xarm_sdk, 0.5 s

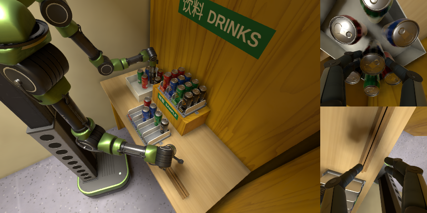R 475 -379 130, 0 -1 -100, -71 -70 1, 49, tips 0 -33 145, 12 32 146, -12 33 146. L 601 389 152, 0 -1 -100, 53 85 0, 49, tips 0 32 144, 12 -34 146, -12 -33 146. Base. Camera 293 -662 1010, 23 60 -77, 96 -29 6
right.set_servo_cartesian([474.8, -378.7, 130.4, 179.6, -0.1, -45.2])
right.set_gripper_position(329)
right.move_thumb(0.0, -33.4, 145.1)
right.move_index(11.5, 32.5, 146.2)
right.move_middle(-11.5, 32.6, 146.2)
left.set_servo_cartesian([601.0, 388.6, 151.7, -179.7, 0.2, 148.3])
left.set_gripper_position(328)
left.move_thumb(0.0, 32.5, 144.5)
left.move_index(11.5, -33.7, 146.3)
left.move_middle(-11.5, -32.9, 146.4)
base.move(0.0, 0.0, 0.0)

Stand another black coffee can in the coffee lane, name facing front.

right.set_servo_cartesian([474.3, -378.8, 130.5, 179.6, -0.1, -45.2])
right.set_gripper_position(333)
right.move_thumb(0.0, -33.7, 145.2)
right.move_index(11.5, 32.7, 146.1)
right.move_middle(-11.5, 32.9, 146.1)
left.set_servo_cartesian([599.4, 385.8, 286.3, -179.8, 0.2, 148.2])
left.set_gripper_position(229)
left.move_thumb(0.0, 13.0, 138.7)
left.move_index(11.5, -15.7, 142.3)
left.move_middle(-11.5, -16.0, 142.4)
base.move(0.0, 0.1, 0.0)
